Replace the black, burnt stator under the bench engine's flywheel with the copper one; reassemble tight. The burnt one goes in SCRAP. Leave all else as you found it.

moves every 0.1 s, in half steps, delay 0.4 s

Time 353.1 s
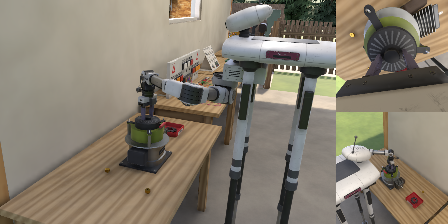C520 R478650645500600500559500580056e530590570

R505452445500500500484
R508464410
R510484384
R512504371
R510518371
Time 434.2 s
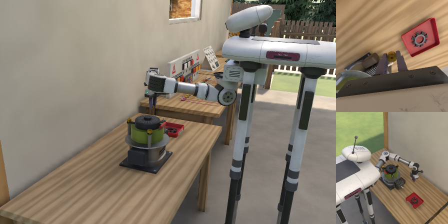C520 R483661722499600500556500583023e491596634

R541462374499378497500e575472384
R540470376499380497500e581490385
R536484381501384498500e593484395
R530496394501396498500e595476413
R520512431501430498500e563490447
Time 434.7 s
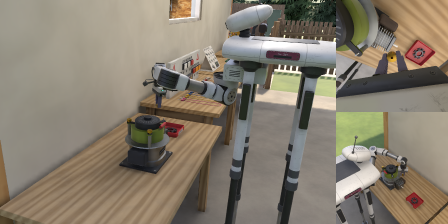C520 R493647689499600500453499588023e504582602

R510520468501466498500
R503518490
R499508496500498500500
hold
hold
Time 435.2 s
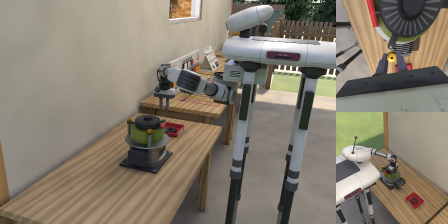C520 R500645664500600500403500524023e526578577

R499500502
hold
hold
hold
R500516500
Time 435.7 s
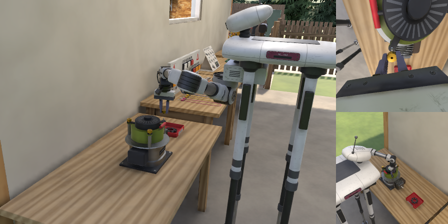C520 R500647663500600500402500521023e527578576

R500532500
R500536500
R500530500
R501524498
R500518500
hold
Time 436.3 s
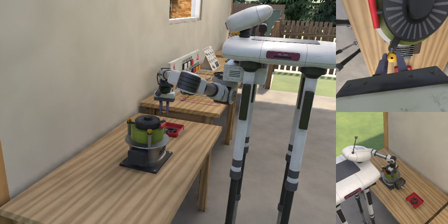C520 R500650663500600500402500521023e526580576

R500502500
hold
hold
R500508500
R500516500500504500500
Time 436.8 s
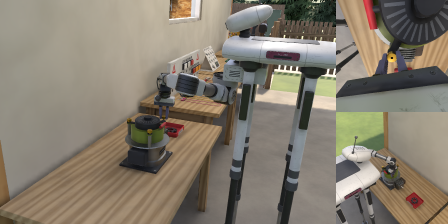C520 R500656663500600500402500521023e525582576

R500512500500532500500
R500504500500564500500
R500504500498590499500
R498504499498606499500
R497504501498614499500e492534493
R497504501498616499500
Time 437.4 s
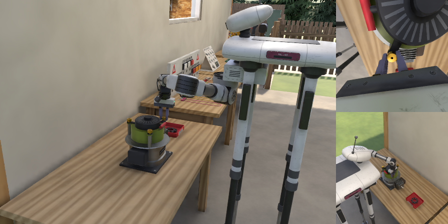C520 R500658663500600500405500530023e524583576

R497504501498616499500
R497504501500616500500
R497504501500616500500
R499504502498616499500
R499504504497616501500
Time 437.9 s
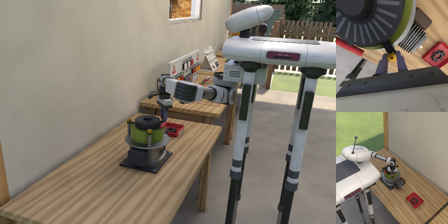C520 R501658663500600500467500594023e523590575

R499504504498616499500
R499504504500616500500
R499504502500616500500
R499504502500616500500e495526503
R501504503500616500500
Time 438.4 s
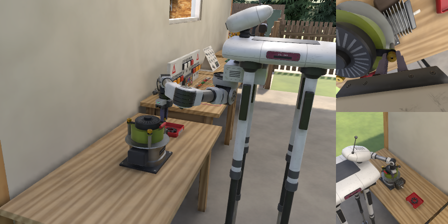C520 R501658663500600500565500576023e522596574

R501504503498616499500
R501504503498616499500
R501504503500616500500
R501504503500616500500
R502504501498616499500
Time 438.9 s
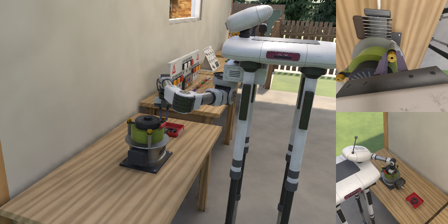C520 R500658663500600500598500483023e521602574

R502504501498616499500
R502504501498616499500
R502504501497616501500
R502504501497616501500e495522503
R501502498498614499500
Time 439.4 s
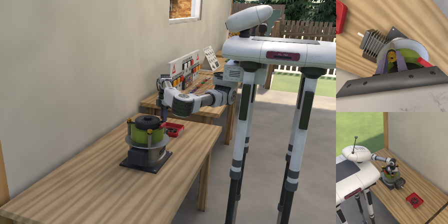C520 R500658663500600500535500406023e521606574

R501502498498602499500
R501504498497584501510
R501504498497550501500
R501504498498520499500
hold
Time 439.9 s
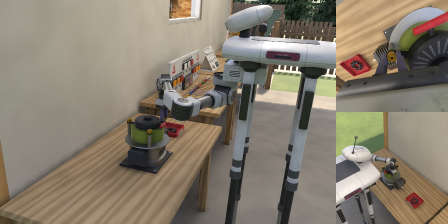C520 R500658663500600501437501422023e520610575

hold
hold
hold
hold
R500498500500494500500
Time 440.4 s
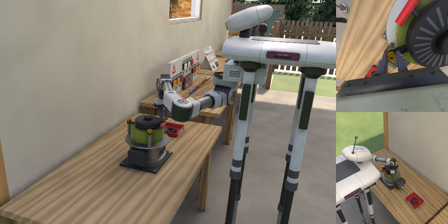C520 R500658663500600501412501453023e520611575

R500498500500466500500
R500500500500432500500
R500500500500404500500
R500500500500388500500
R500500500502380501500e503492499
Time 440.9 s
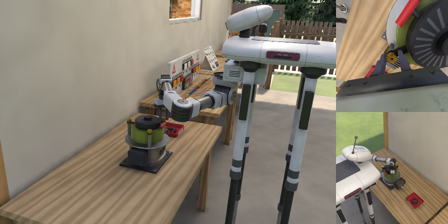C520 R501658663500600500412500452033e520611575

R500500500502378501500
R500500500500378500500
R500500500500378500500
R499498502502378501500
R500498500502378501500
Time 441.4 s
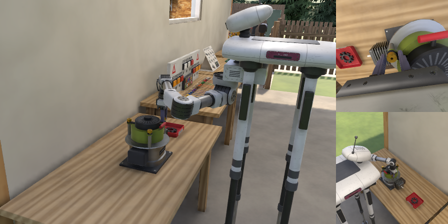C520 R500658663500600500479500402033e520608574

R500500500500378500500
R500500500500378500500e503484499
R500500500502380501500
R500500500502380501500
R502498501502378501500e504478501
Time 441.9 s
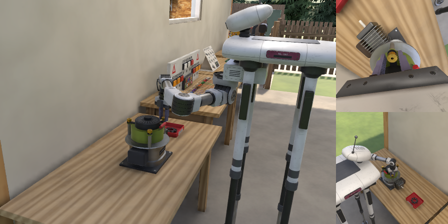C520 R500658663500600500578500438033e521603574

R500500500500378500500
R500500500500378500500
R500500500502378501500e503480503
R500500500502378501500
R500500500502378501500
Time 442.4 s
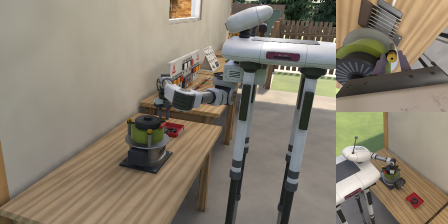C520 R500658663500600500591500542033e521598574

R500500500500378500500
R501498503500380500500e503474503
R499498502500380500500
R500500500502380501500
R500500500500392500500e503478503
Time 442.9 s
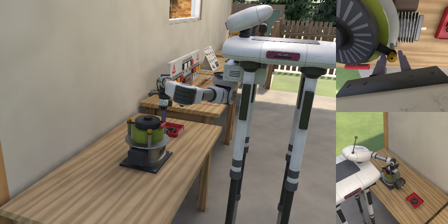C520 R500658663500600500502500600033e523592575

R502500501500412500479
R500500500500448500500
hold
hold
hold
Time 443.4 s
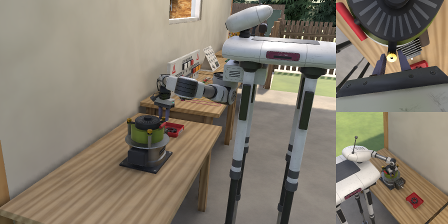C520 R500658663500600500414500550033e524585576

hold
hold
hold
R500500500500534500500
R500500500500572500500
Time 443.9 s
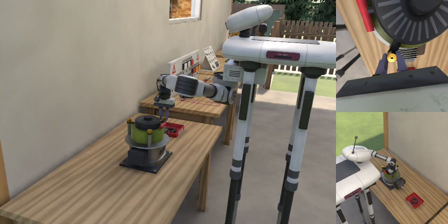C520 R500658663500600500404500529023e524583576

R500500500500598500500
R500500500500612500500
R500500500500620500500
R500500500498622499500
R499500502498622499500e490534497
R497500501498622499500
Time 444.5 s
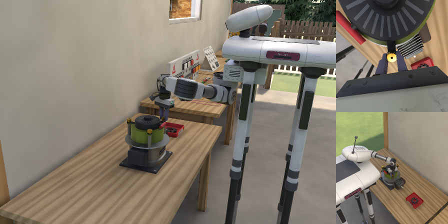C520 R501658663500600500433500574023e523586576

R497500501498622499500
R497500501497622501500
R499500502499622502500
R499500502498622499500
R499500502497622501500
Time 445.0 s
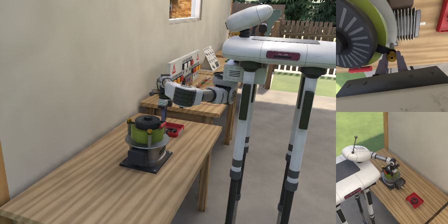C520 R501658663500600500537500593023e522594574

R499500502499622502500
R499500502500622500500
R499500502500622500500e494526504
R501500503500622500500
R501500503500622500500
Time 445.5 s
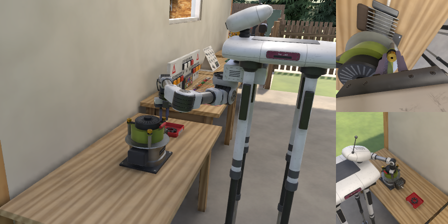C520 R500658663500600500600500508023e521600574

R501500503498622499500
R501500503497622501500
R501500503497622501500
R502500501498622499500
R502500501498622499500
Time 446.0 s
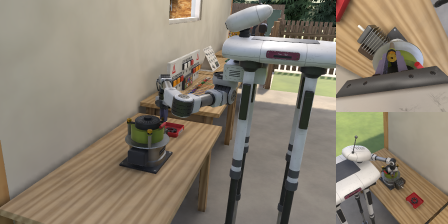C520 R500658663500600500552500415023e521605574

R502500501498618499500e495516503
R502500501498606499500
R500500500497588501510
R500500500497552501500
R501500498497520501500
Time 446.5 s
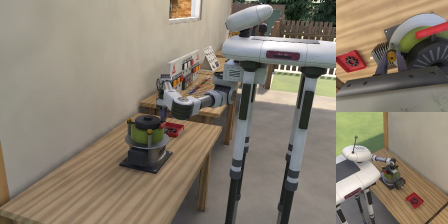C520 R500658663500600501447501415023e520609574

hold
R500500500500494500500
R499500502500464500500
R500500500500432500500
R500500500500404500500
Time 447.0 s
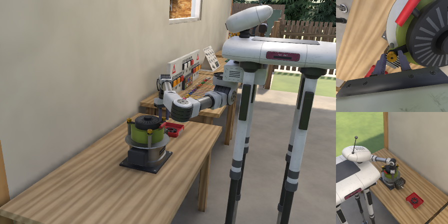C520 R500658663500600500411500454033e520611575

R500500500502386501500e503490497
R500500500502380501500
R500500500502378501500
R500500500500378500500e501486498
R500500500500378500500
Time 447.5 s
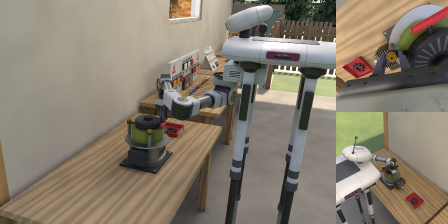C520 R500658663500600500448500414033e520609575

R500500500502380501500
R500500500502380501500
R500500500502378501500e503486499
R500500500502378501500
R500500500502378501500
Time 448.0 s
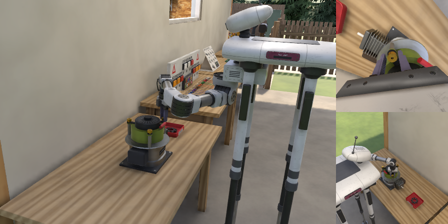C520 R500658663500600499554500416033e520606575

R500500500502378501500
R500500500502378501500
R502500501503378499500e504482501
R502498501500378500500
R500500500500378500500
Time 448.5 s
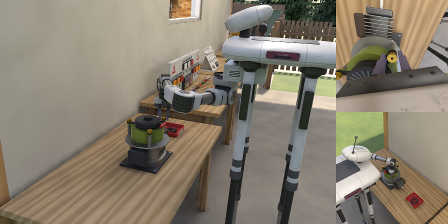C520 R500658663500600500599500510033e521601574

R500500500502380501500e503484503
R500500500502380501500
R500500500500378500500
R500500500500378500500
R500500500502378501500
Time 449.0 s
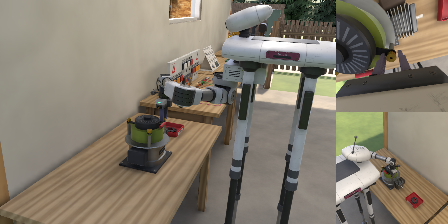C520 R500658663500600500535500594033e522594575

R500500500502382501500e505478504
R500500500500394500500
R500500500500412500479
R500500500500448500500
R500500500500480500500
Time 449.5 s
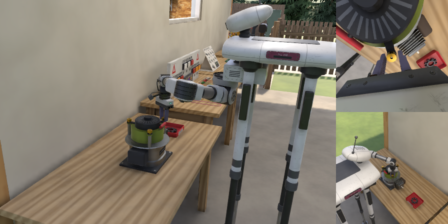C520 R500658663500600500432500573033e523588576

hold
R500500500
hold
hold
hold
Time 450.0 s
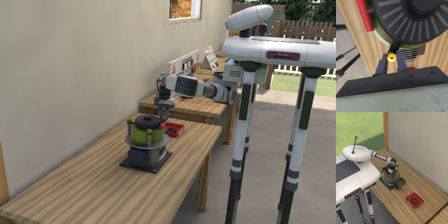C520 R500658663500600500404500529023e524584576

R500500500500536500500
R500500500500572500500
R500500500500598500500
R500500500500612500500e496532492
R500500500500620500500
R500500500498622499500
R497500501498622499500
R497500501498622499500
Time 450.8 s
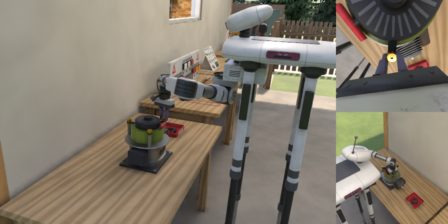C520 R501658663500600500426500567023e523587576

R497500501498622499500
R497500501497622501500e494526498
R499500502499622502500
R499500502499622502500
R499500502497622501500
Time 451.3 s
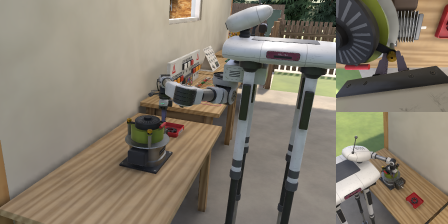C520 R501658663500600500526500596023e522594574

R499500504497622501500
R499500504500622500500
R499500502500622500500
R501500503500622500500
R501500503498622499500
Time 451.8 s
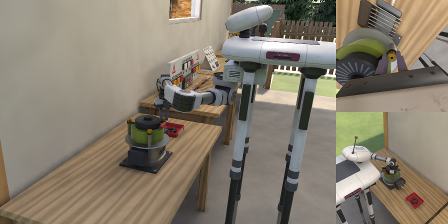C520 R500658663500600500598500519023e521600574

R501500503498622499500
R501498503498622499500
R501498503498622499500
R502498501498622499500
R502498501498622499500
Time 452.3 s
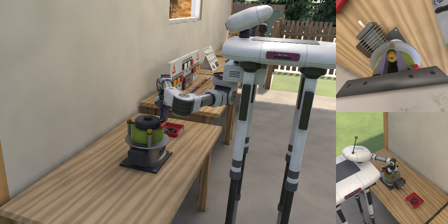C520 R500658663500600500561500421023e521605574

R502498501497618501500
R502498501497606501500e494518506
R500498500497588501510
R501498498497552501500
R501498498497520501500
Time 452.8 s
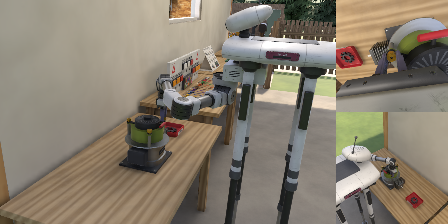C520 R500658663500600501456501410023e520609574

hold
R500500500500494500500
R500502500500464500500
R500502500500432500500
R500500500500404500500
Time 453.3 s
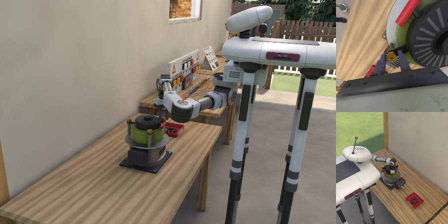C520 R500658663500600500412500453033e520612575

R500500500500388500500
R500500500502380501500e503488499
R500500500502378501500
R500500500502378501500
R500500500500378500500
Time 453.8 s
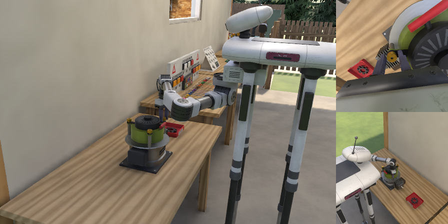C520 R500658663500600500440500420033e520610575

R500500500500378500500
R501500503502378501500e503486499
R500500500502378501500
R500498500502378501500
R500498500502378501500e503484499
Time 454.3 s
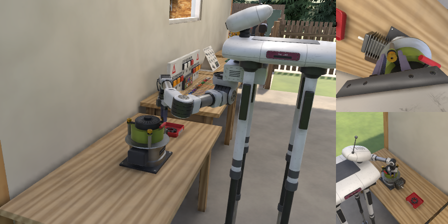C520 R500658663500600500544500410033e520606574

R502500501500380500500
R500502500502380501500
R500502500502378501500
R500500500502378501500
R500498500500378500500e502482501
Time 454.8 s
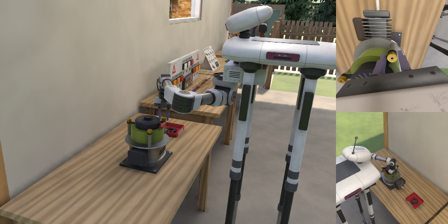C520 R500658663500600500600500500033e521601574

R500500500500378500500
R500500500502378501500
R500500500502378501500
R500500500500380500500
R500500500500380500500e503474505
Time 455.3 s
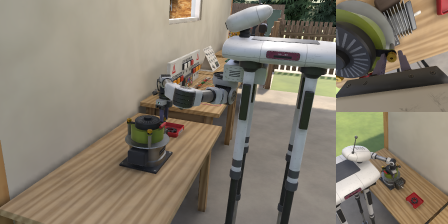C520 R501658663500600500545500589033e522596575

R500500500502380501500
R500500500502392501500
R500500500500412500479
R500500500500448500500e501490503
hold
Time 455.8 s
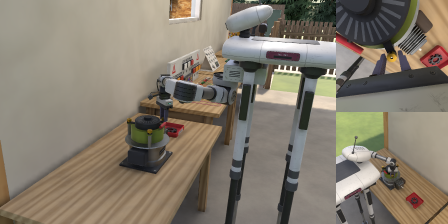C520 R500658663500600500441500581033e523589576

hold
hold
hold
hold
hold
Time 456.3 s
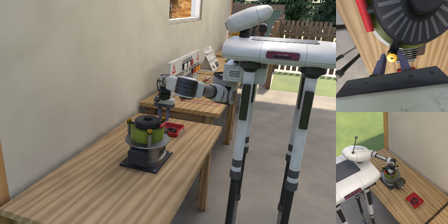C520 R500658663500600500404500529033e524585576

hold
hold
R501500503
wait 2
R499500502500534500500
R499500502500572500500
R499500502498598499500
R499500502498614499500
R499500502498622499500e490536497
R499500502498622499500
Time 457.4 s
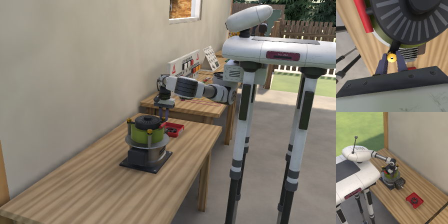C520 R500658663500600500407500538023e524585576

R499500502498622499500
R499500502498624499500
R499500502498624499500
R499500504498624499500
R499500504498624499500
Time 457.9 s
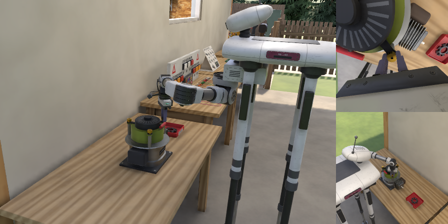C520 R500658663500600500482500598023e522593575

R499498504498622499500
R499498504500622500500
R499498504500624500500
R499498504500624500500e496524501
R499498504500624500500
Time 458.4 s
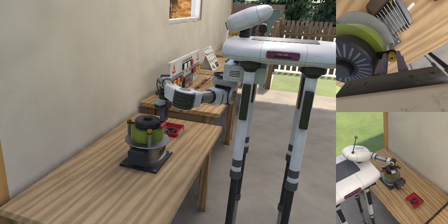C520 R501658663500600500580500560023e521598574

R499498504500622500500
R499498504500622500500
R499498502498624499500
R499498502497624501500
R499498502497622501500
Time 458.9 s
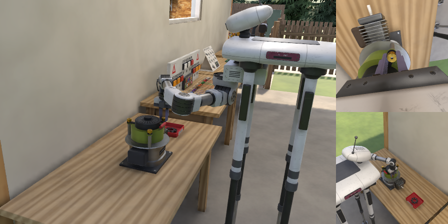C520 R500658663500600500589500455023e521604574

R499498502498622499500
R499498502498624499500
R499498502497622501500
R499498502497608501500
R499498502497588501510
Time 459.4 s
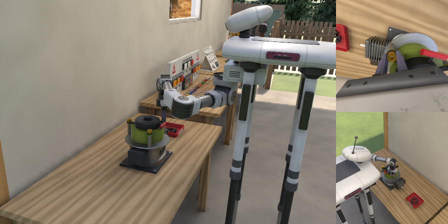C520 R500658663500600500500500400023e520608574

R499498502499554502500
R499498502499522502500
hold
hold
hold
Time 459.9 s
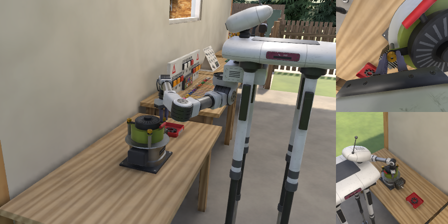C520 R500659663501600500417501445023e520611575

R500500500500494500500
R500500500500468500500
R500500500500436500500e501496498
R501500498500410500500
R500500500500394500500
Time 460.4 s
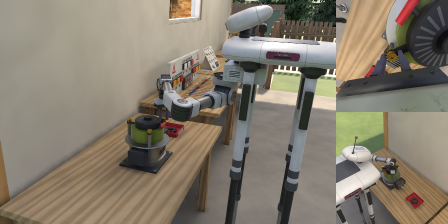C520 R500658664500600500412500453033e520611575

R500500500502386501500e501494498
R500500500502386501500
R500502500502386501500
R500500500500386500500
R500500500502384501500
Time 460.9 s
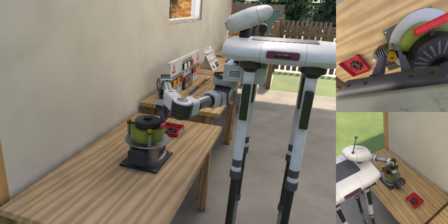C520 R500658663500600500455500411033e520609575

R500500500502384501500
R500500500502386501500
R500500500503386499500
R500500500502386501500
R500500500500386500500e500490500
